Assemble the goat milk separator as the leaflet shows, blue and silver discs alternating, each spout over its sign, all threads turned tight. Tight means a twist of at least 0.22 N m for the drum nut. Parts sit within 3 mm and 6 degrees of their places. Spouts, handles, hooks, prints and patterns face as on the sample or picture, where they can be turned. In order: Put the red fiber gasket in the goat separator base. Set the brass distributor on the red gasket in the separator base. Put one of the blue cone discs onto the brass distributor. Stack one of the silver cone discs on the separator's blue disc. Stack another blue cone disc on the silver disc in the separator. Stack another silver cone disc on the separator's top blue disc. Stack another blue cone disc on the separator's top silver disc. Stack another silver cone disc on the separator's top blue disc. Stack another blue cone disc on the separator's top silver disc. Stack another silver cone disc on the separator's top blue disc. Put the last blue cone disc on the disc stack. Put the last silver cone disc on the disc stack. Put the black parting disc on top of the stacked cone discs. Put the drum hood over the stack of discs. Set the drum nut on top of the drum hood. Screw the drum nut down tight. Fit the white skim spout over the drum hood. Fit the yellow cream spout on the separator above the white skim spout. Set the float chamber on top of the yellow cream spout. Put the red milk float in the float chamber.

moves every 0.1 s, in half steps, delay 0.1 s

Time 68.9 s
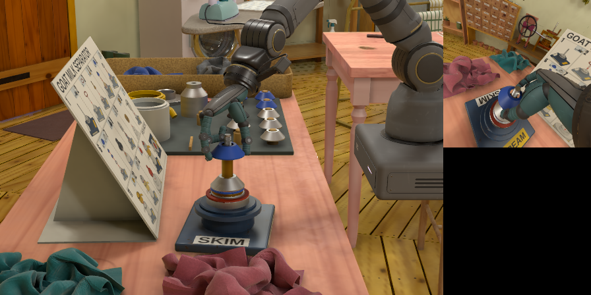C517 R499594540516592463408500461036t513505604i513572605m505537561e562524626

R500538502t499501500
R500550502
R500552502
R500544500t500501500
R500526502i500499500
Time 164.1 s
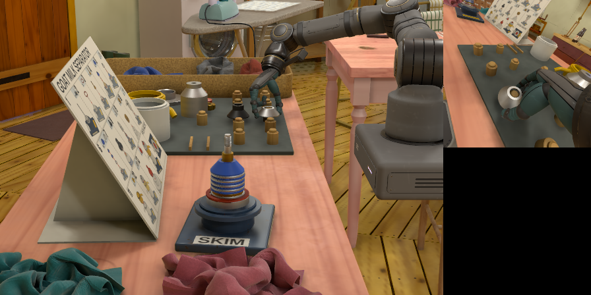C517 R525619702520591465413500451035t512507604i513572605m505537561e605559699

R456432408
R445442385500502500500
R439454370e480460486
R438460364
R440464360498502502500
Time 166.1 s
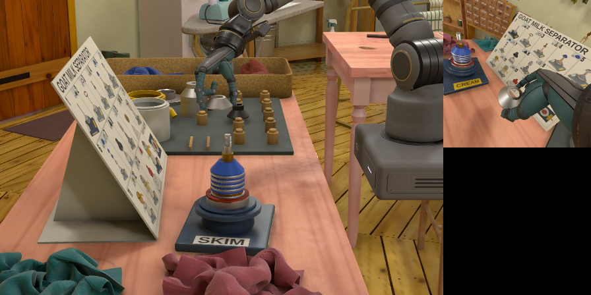C517 R494588600517592464410500457035t512507604i513572605m505537561e574525668

R506466348500502500500
R508466348500504502500
R514466349
R516466349498504502500
R520472349e477502407
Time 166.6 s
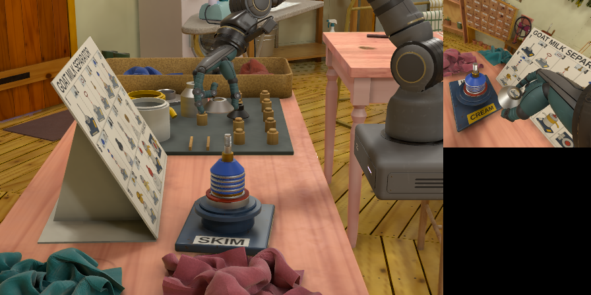C517 R495582570516592464409500459035t512507604i513572605m505537561e569520648

R519482353e474510410
R519502377500502502500e475516425
R515518409e481516439
R510522449
R505514476
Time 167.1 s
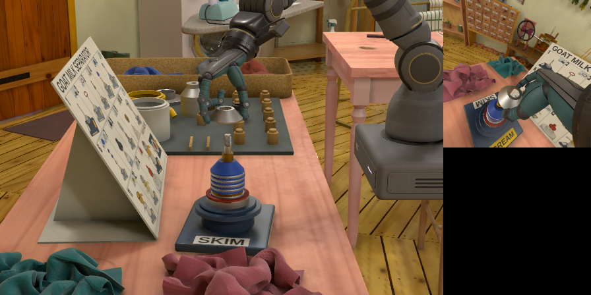C517 R498579543515592463408499460035t512507604i513572605m505537561e564522632

hold
hold
hold
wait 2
Rt501501500
R500498504
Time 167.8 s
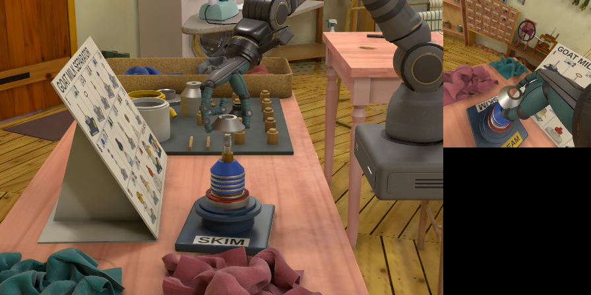C517 R499581540515592463408499461035t512507604i513572605m505537561e564522630

hold
hold
Rt499502500
hold
hold
R500518504498500498500t500501500
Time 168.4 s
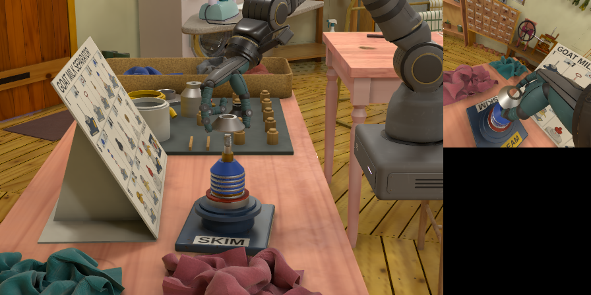C517 R499581540515592463408499461035t512507604i513572605m505537561e564522630

R500540504
R498564504
R500574504498500498500
R500564502
R500548502
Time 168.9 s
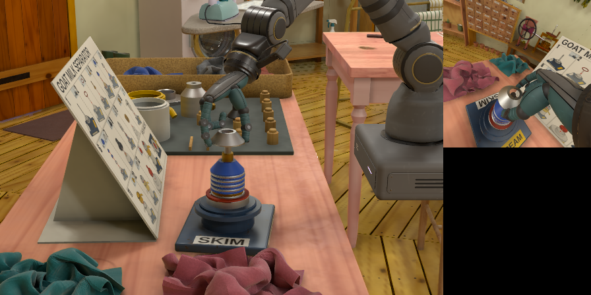C517 R499591541516591462408500461035t512507604i513572605m505537561e561524629

R500532502
R500524502
R500522502
R500522502i500499500
hold
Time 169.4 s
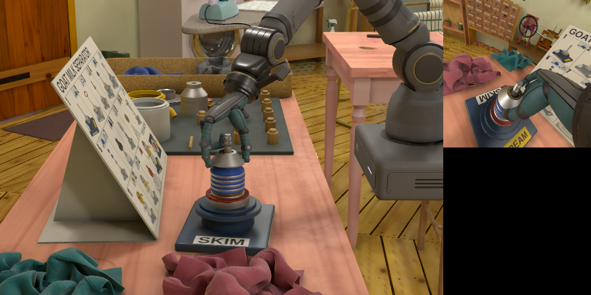C517 R499597541516591462408500461035t512507604i513572605m505537561e560526628

Rt500499500i500501500
R500502502t500498500i500502500
Rt500497500i500502500
R500500502t500497500i500503500
Rt500496500i500504500m500500501
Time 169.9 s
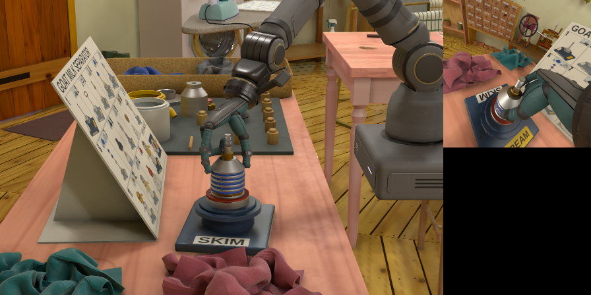C517 R499599541516591462408500461040t512504604i512576605m505537561e559526627

Ri500503500
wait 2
R500496502
R500484502
R500468502
R500458502
R500456502
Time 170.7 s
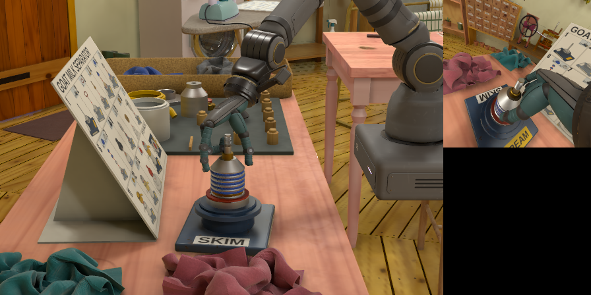C517 R499597541516591462408500461043t512501604i512578605m505537562e560525628

R500466502
hold
hold
hold
hold
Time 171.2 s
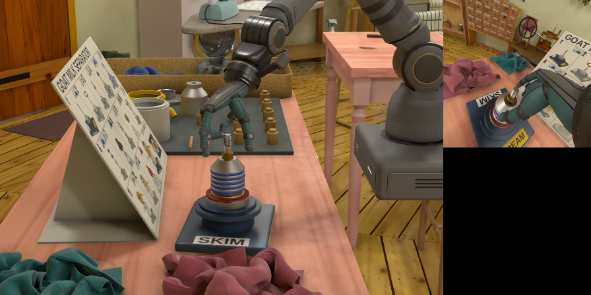C517 R499591541516591462408500461043t512501604i512578605m505537562e561524629

hold
Rt500499500i501502500m500500504
Rt500495500i502506500m499502518
Rt500491500i504509500m498519536
Rt501490499i504508499m499546537
Ri503505499m499545523
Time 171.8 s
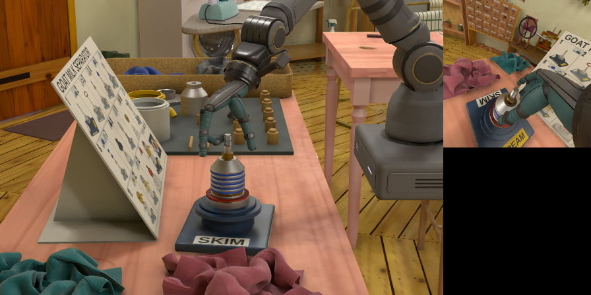C517 R499591541516591462408500461066t512492604i516587605m504555599e561524629

Rm500531507
Rm500516500
Rm500508499
R498496504
R496486520502502500500
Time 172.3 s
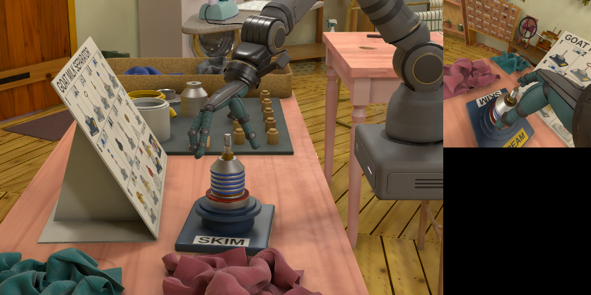C517 R499591541516591462408500461081t513490603i518589604m503589606e561524629

R489476541504506500500t500502501i500497501m500497500
R481476578506512503500t500508501i500492501m500492500
R473484610508516503500t500511501i500487501m500488500
R468496633510520503500t500511501i500488500m500488500
R467506645512522503500t500509501i500489500m500488500
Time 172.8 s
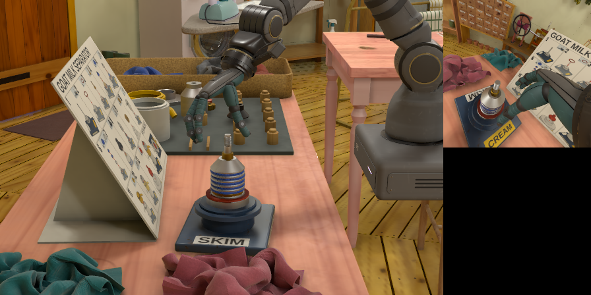C517 R496588553513592464406500466069t513497604i517578606m503580605e565521633

R469512647512522503500t500506499i500490500m500489500
R470514650512522503500t499504498i500496500m500495500e537482543
R474516652512522501500t499506499i500497500m500496500
R480516653512522501500t500501500i500496500
R484514651514522502500t501514499i500488498m500492499
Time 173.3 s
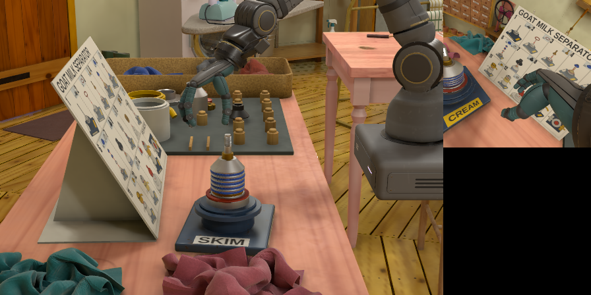C517 R489591585505595470402500482046t513508605i517567606m503568605e574516643

R488514652514522502500t500504500i501500500m500499500
R492514652514524502500t500512498i500496499m500497499
R496516653512524499500t500497500i500506500m500503500
R500516653512524499500t500496500i500504500
R504516652512522499500
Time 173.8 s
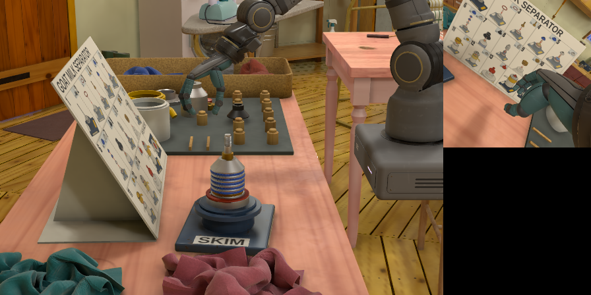C517 R487594612501597477400500496036t513516604i518564605m503565605e580514646

R508516652514522500500
R512516650514522500500
R516516651514524498500e522498519
R521516649512524497500
R525516650512524497500
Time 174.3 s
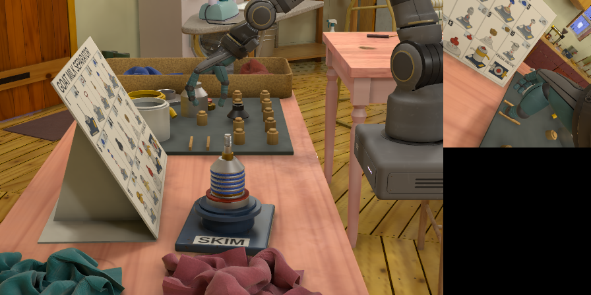C517 R490598644498599487401500513042t513512604i518566605m503567605e586514651

R529516650512522497500
R533514649512522497500
R537514647512522497500
R541514646512522497500
R543516644513522495500
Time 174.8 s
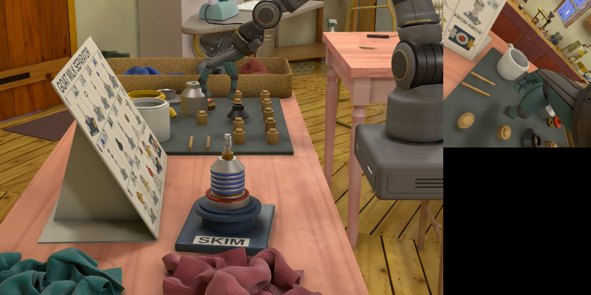C517 R496601674498600495404500528042t513512604i518566605m503567605e588514655

R545518644513522495500
R546520638513522495500
R541524616511518495500
R530526588508514497500
R518520552
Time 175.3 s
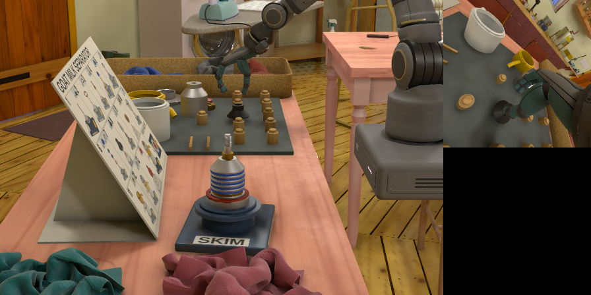C517 R504605699501600502409500540042t513512604i518566605m503567605e589516661

hold
hold
R500502502500502500500
R500500500
hold
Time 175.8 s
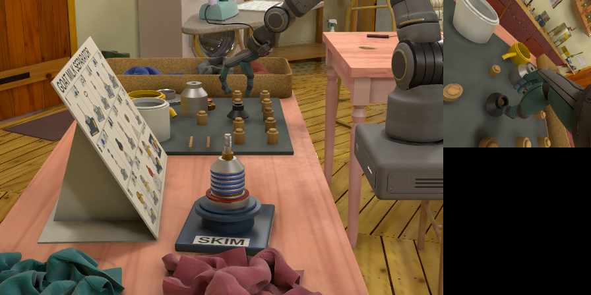C517 R506606702501600503409500543042t513512604i518566605m503567605e588517662

R500502500
R498518500
R498536500500500498500
R498550500
R500552500
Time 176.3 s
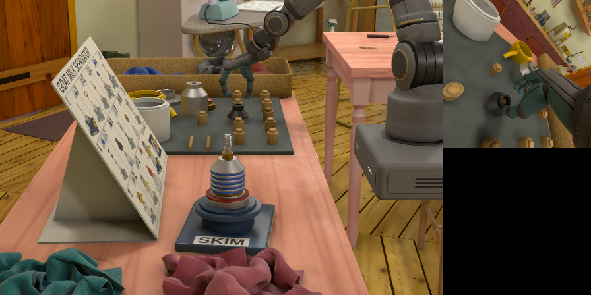C517 R506610702502600503410500543042t513512604i518566605m503567605e586518663

R500538500
hold
hold
Rt500504500i500498500m500498500
Rt500506500i500495500m500496500
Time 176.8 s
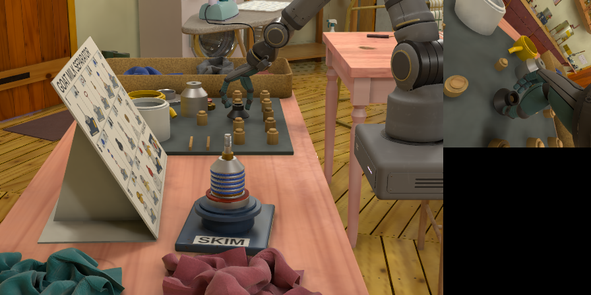C517 R506615702502600503410500543042t513512604i518566605m503567605e584519664

Rm500496500
Rt500504500i500496500m500496500
Rt500503500i500496500m500496500
Rt500503500i500496500m500496500
Rt500503500i500496500m500496500
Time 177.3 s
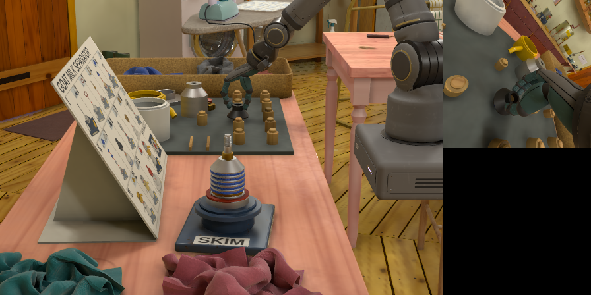C517 R506615702502600503410500543027t513519604i518559605m504560605e584519664

Rt500504500i500496500m500496500
Ri500496500m500496500
Rt500499500i500501500m500496500
Rt500503500i500499500m500500499
Rt500506498i500497499
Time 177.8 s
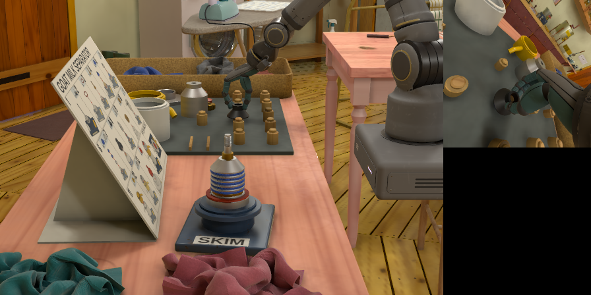C517 R506615702502600503410500543024t513520605i518557605m503556605e584519664

Rt500506499i500498500m500501500
Ri500497499m500498500
hold
hold
hold
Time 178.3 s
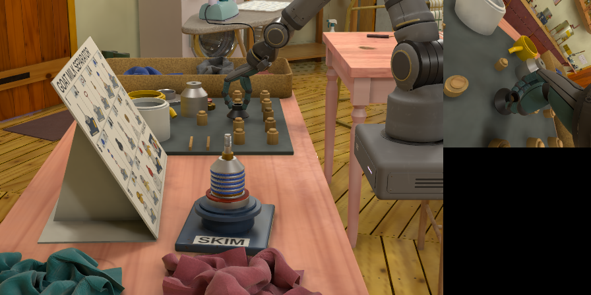C517 R506615702502600503410500543023t513521604i518557605m503557605e584519664

hold
R498500498
hold
hold
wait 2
R500484500t500505499
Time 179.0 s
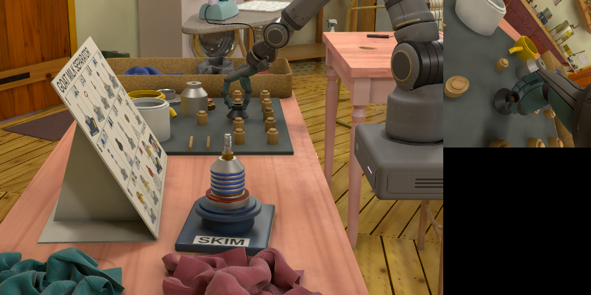C517 R506615702502600503410500543023t513521604i518557605m503557605e583519664

R498466496500498500500
R491444473500494500500
R481430443500488500500
R469432408500480500500
R460442382500474500500
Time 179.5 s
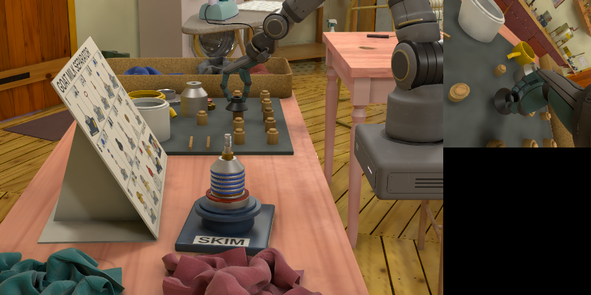C517 R505608699502600503409500540023t513521604i518557605m503557605e587517661

R455454366500472500500e507484461
R454462358500470500500e502488464
R457466356500470500500e500490466
R459466354500468500500
R463466353498468500500
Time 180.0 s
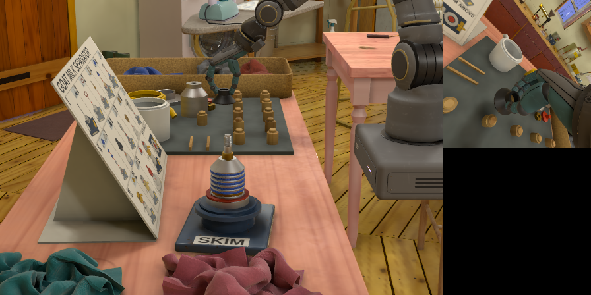C517 R496599674501600504403500523023t513521604i518557605m503557605e588513652

R465466353498468500500
R471466352498468500500
R473466350498468500500
R479466351500468500500
R484466349500468500500
